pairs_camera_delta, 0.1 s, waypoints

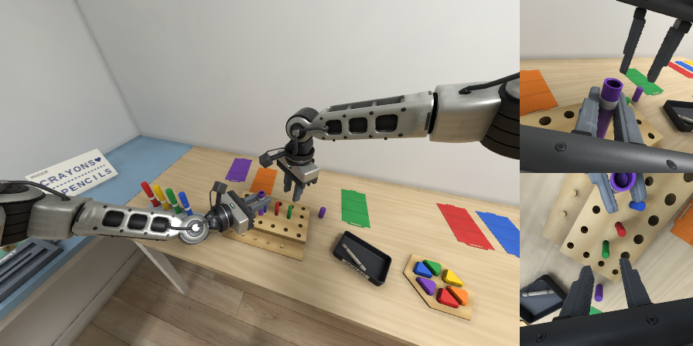R 93 57 504, 0 76 65, -48 -57 67, 32. L 12 75 510, 78 -26 56, 61 51 -61, 17. Base. Head 5 40. Camera 515, 0 -76 -64

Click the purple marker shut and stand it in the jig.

R: position x=+105 y=+30 z=+44 rotation rx=+0.1 ry=+0.1 rz=+0.0 | L: position x=+1 y=+1 z=+0 rotation rx=-0.2 ry=+0.1 rz=+0.0 grip=-17 | base forward=+0 left=+0 turn_left=+0.0 | head pan=+0.1 tilt=-0.4
